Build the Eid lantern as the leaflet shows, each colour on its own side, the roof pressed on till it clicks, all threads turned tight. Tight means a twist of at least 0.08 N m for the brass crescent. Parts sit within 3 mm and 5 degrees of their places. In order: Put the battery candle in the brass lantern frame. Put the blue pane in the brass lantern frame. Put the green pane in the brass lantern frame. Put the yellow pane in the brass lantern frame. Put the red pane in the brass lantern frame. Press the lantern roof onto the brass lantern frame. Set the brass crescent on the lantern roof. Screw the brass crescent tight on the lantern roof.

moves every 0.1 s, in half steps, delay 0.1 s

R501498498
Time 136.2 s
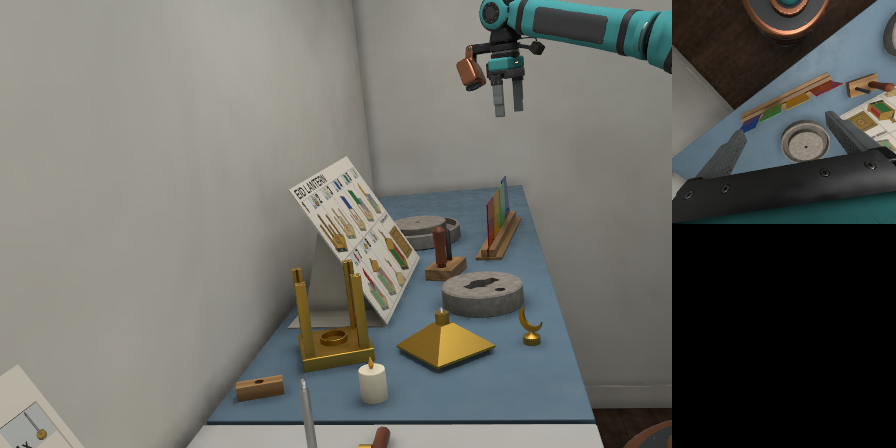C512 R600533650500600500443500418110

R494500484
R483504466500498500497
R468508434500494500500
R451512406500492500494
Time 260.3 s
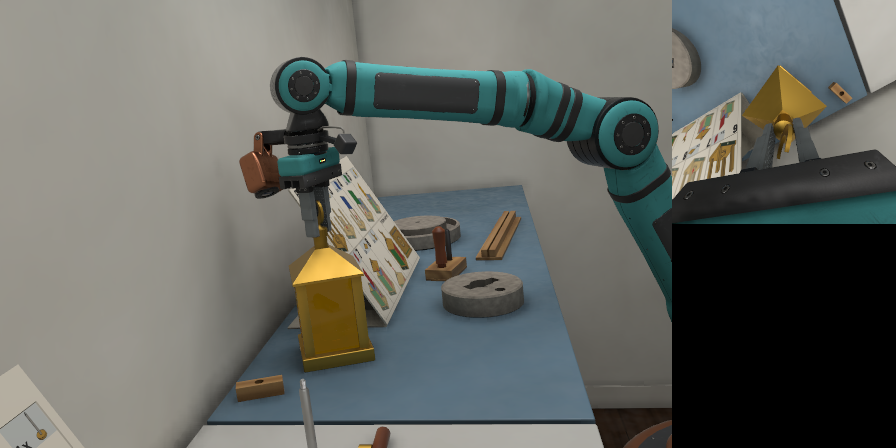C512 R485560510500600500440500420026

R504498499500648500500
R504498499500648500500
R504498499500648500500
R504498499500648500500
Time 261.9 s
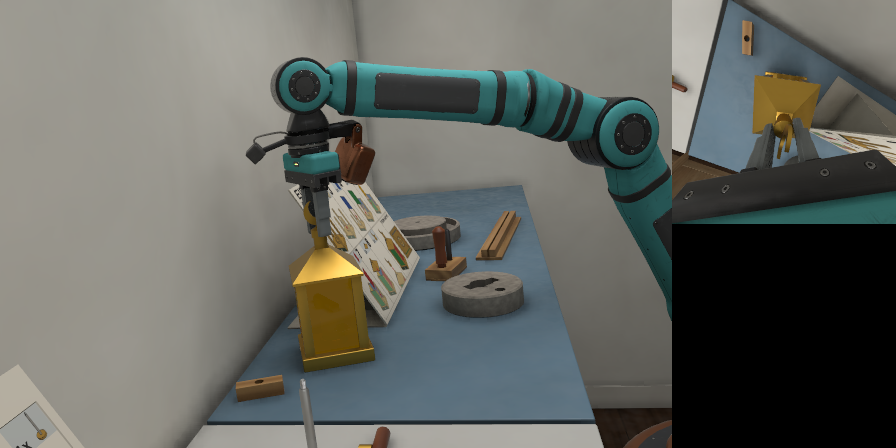C512 R485560510500600500452500588026

R504496501500492500524
R504496501500482500500
R502498501500452500500
R502498499500422500500
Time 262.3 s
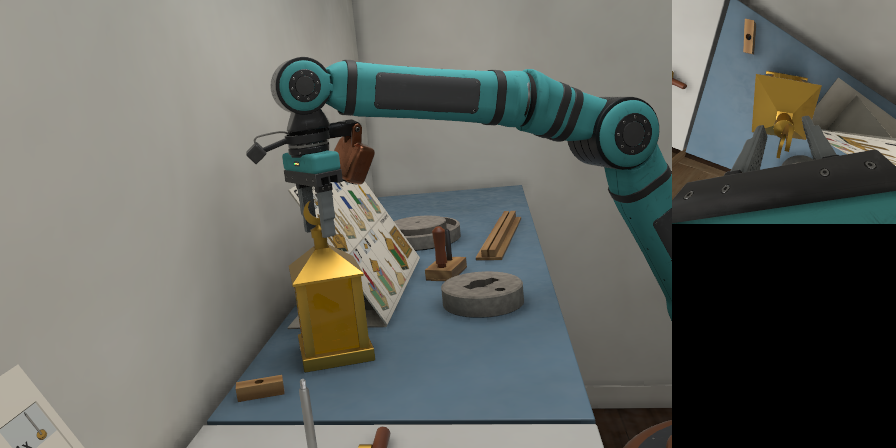C512 R486560510500600500449500586050

R502498499500392500500
R504496499500376500500
R504496501500368500500
R502496501500366500500
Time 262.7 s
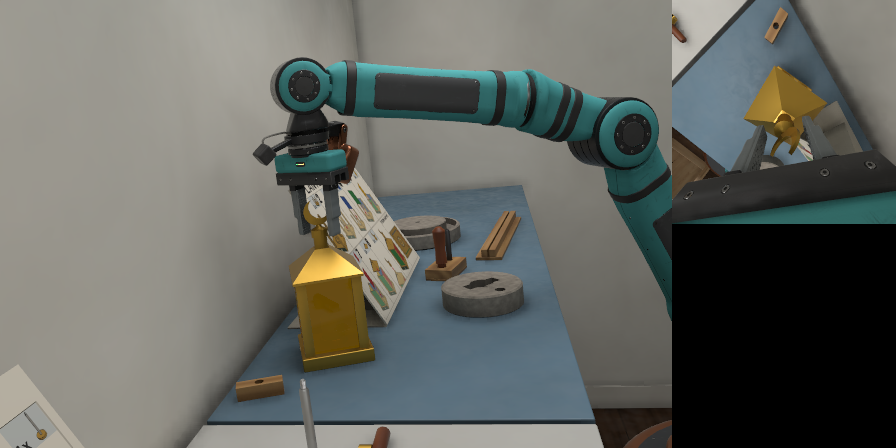C512 R485560510500600500419500559050

R502498501500364500500
R502498501500364500500
R504498499499362502500
R504496501498364501500
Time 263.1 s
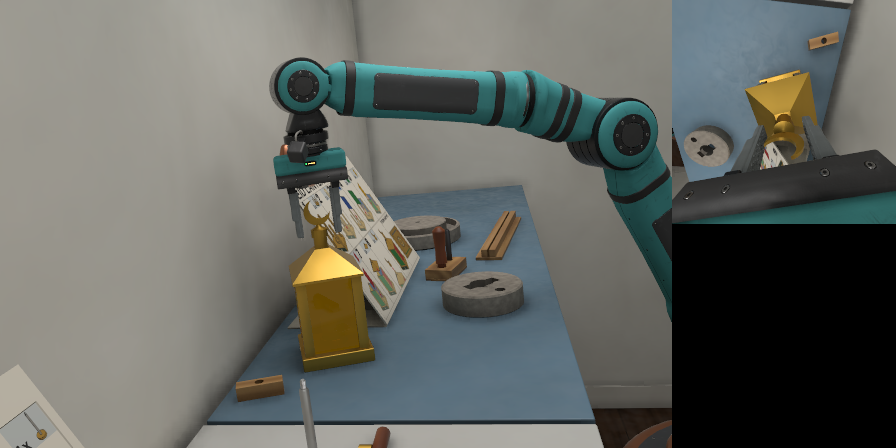C512 R485560510500600500401500489050

R504496501498364501500
R504496501500364500500
R502498501500362500500
R504498499500370500500
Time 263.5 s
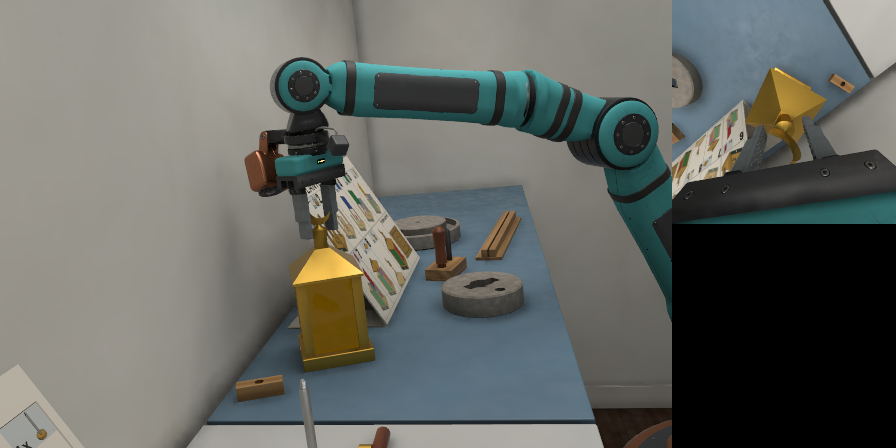C512 R485560510500600500434500425050

R504496501500404500500
R504496501
hold
R502496501499494502460
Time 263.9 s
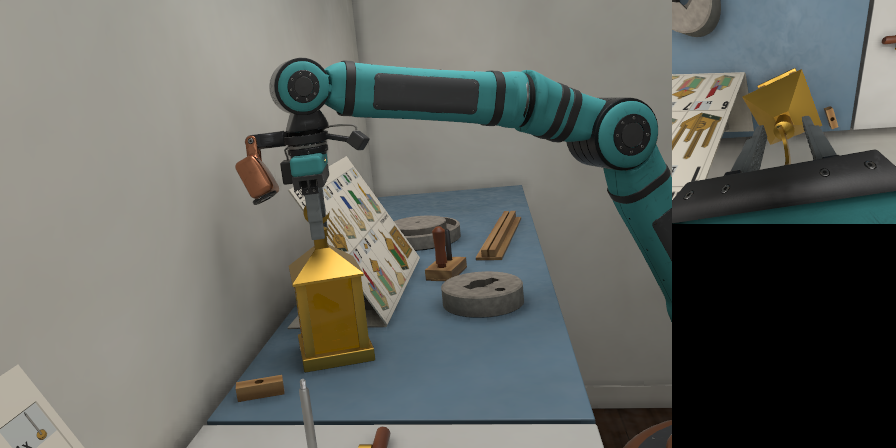C512 R485560510501600500494500400050

R502498501500498500460
R502498501500500500462
hold
hold
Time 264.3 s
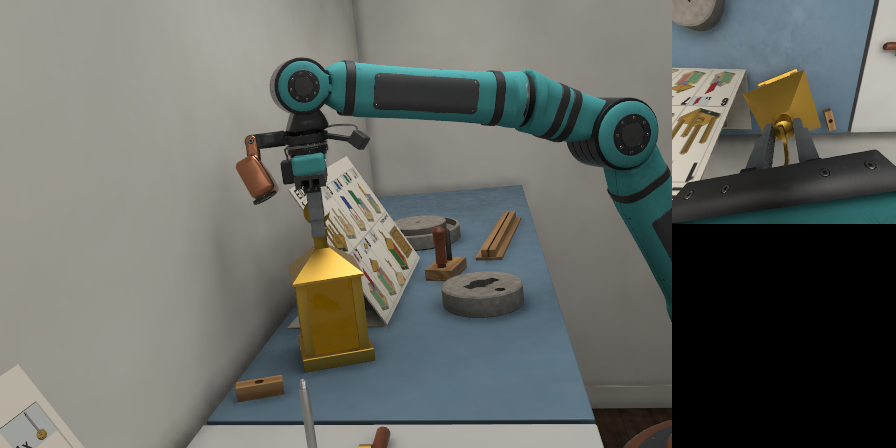C512 R485560510500600500499500400026

hold
R504498499500526500500
R504498499500550500500
R504498499500572500500
R504498501500580500500
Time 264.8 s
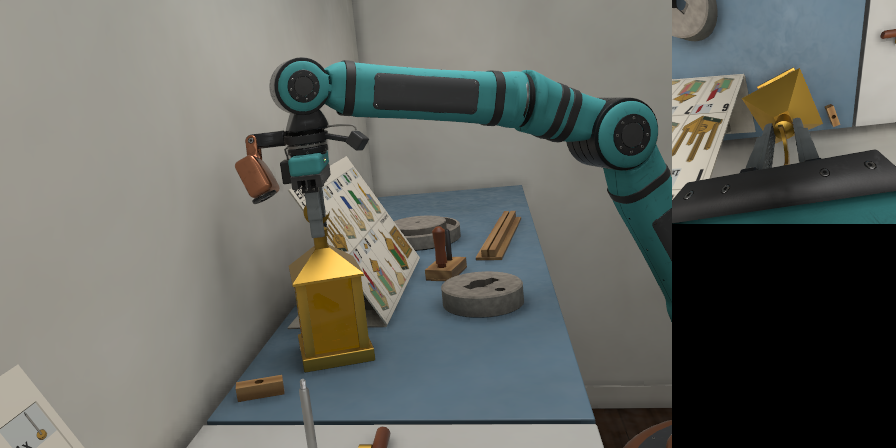C512 R485560510500600500484500401026

R504498501500584500500
R504496501500500500500
hold
hold
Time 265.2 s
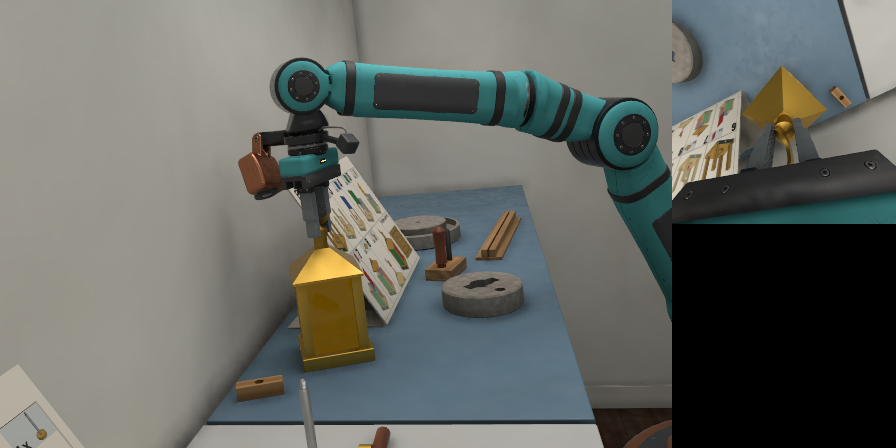C512 R485560509501600500458500409026

hold
hold
R502496501500500500500
R502496501499508502500
R502496501499516502500
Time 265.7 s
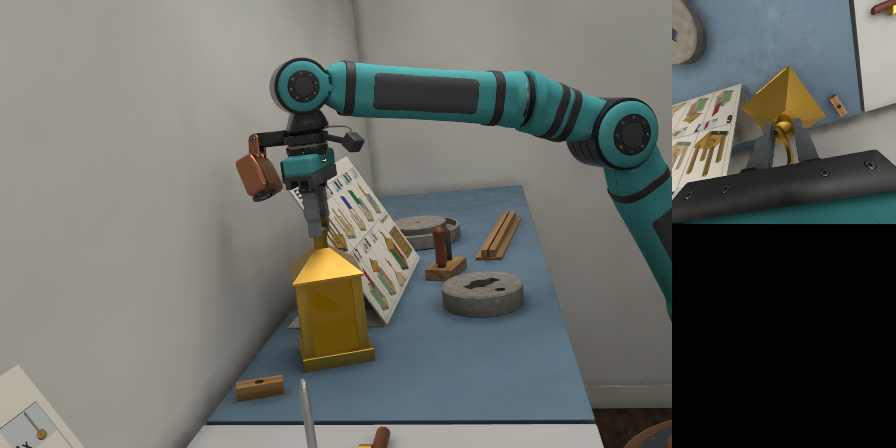C512 R485560510501600500468500405026

R502496501501524502500
R502496501502526501500
R502496501500520500500
R502496501500512500500
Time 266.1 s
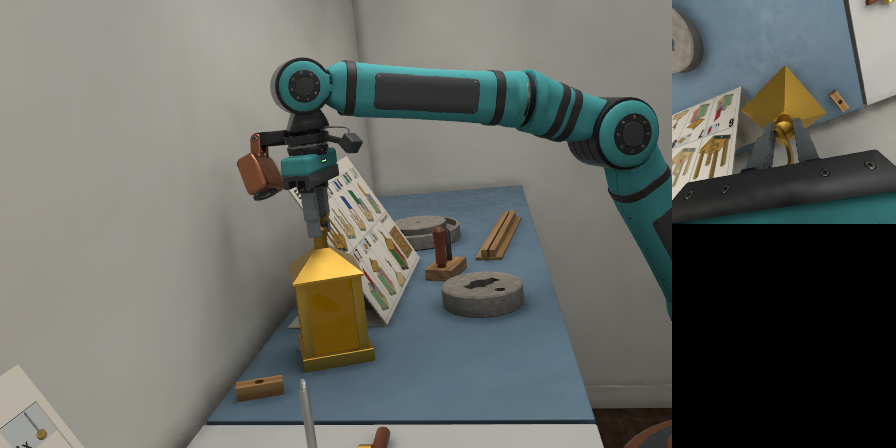C512 R485560510500600500461500408026

hold
hold
hold
R504496501500502500526
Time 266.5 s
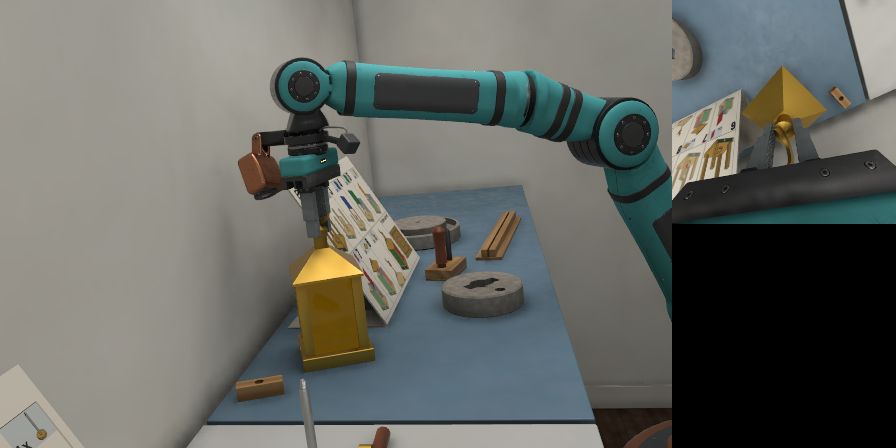C512 R485560510500600500455500411026

hold
hold
hold
hold
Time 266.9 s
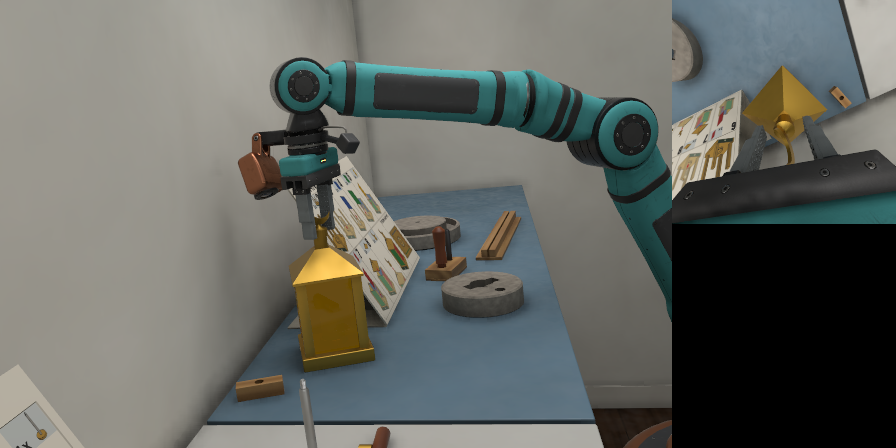C512 R485560510500600500454500411052

hold
R502476501
R502450501
R502414501
R504390499
R504382499
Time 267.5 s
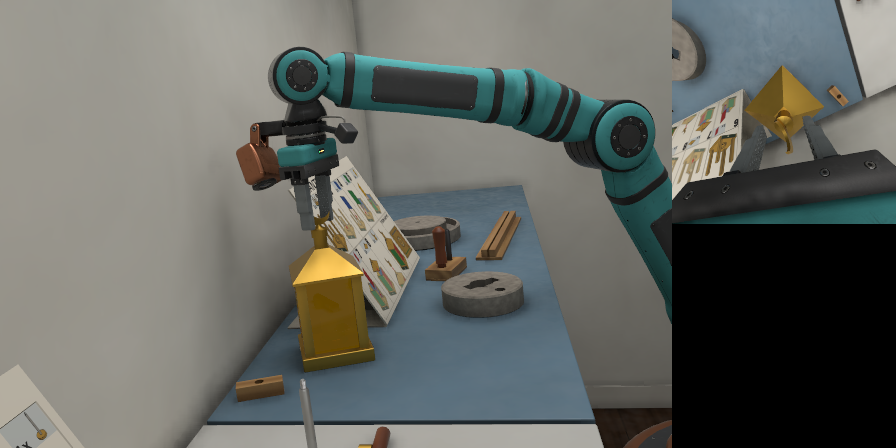C512 R485554510500600500454500411052

R504390499
R504416501499500502500
R504448501
R506474502
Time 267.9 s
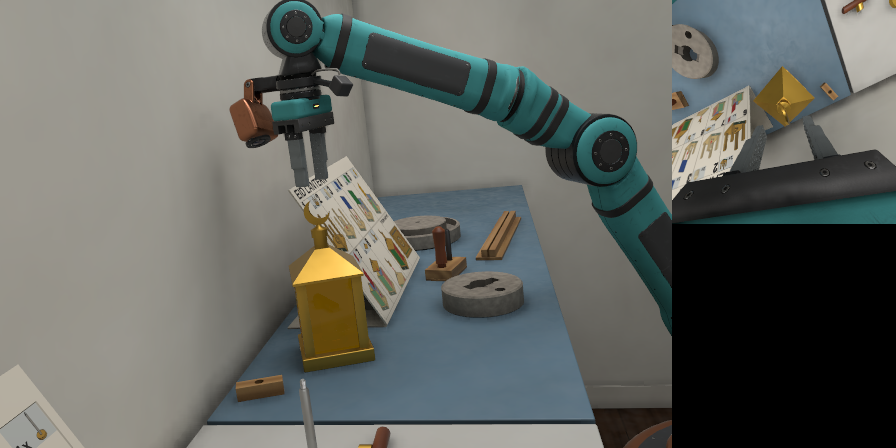C512 R485537509500600500454500411052

hold
hold
hold
hold
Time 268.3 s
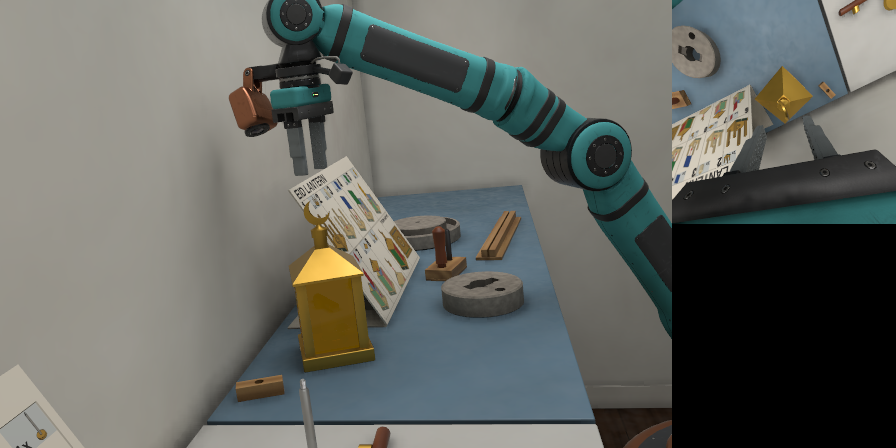C512 R485534510499600500454499411052

hold
hold
hold
hold
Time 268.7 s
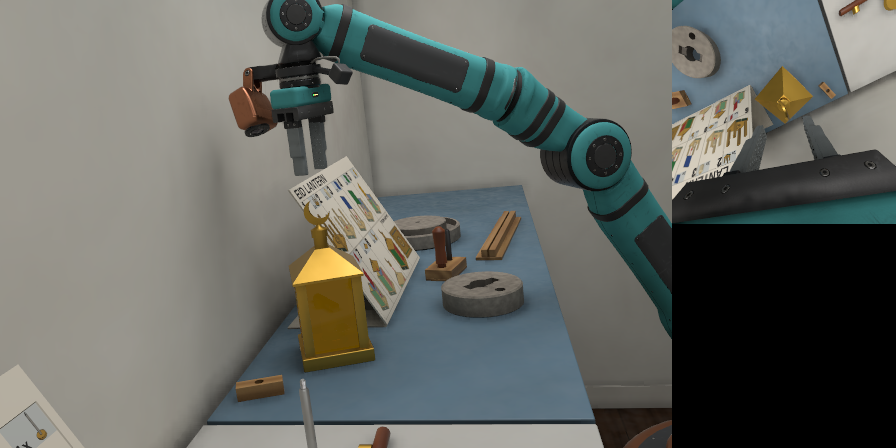C512 R485534510499600500454499411052

hold
hold
hold
hold
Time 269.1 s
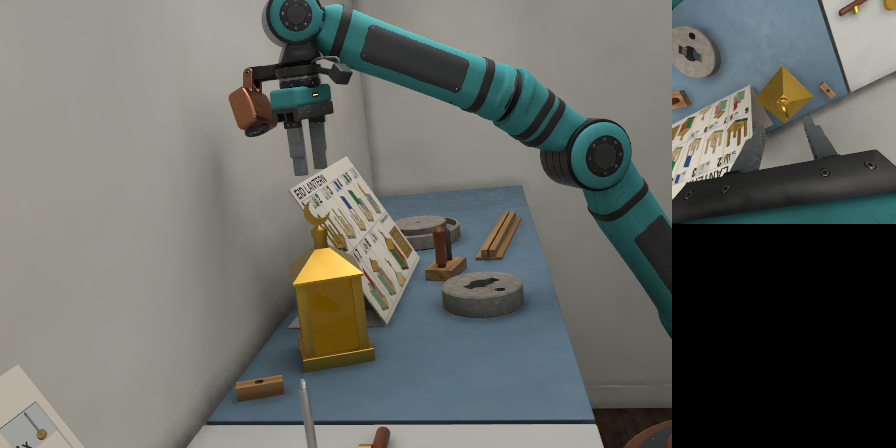C512 R485534510499600500454499411052

done
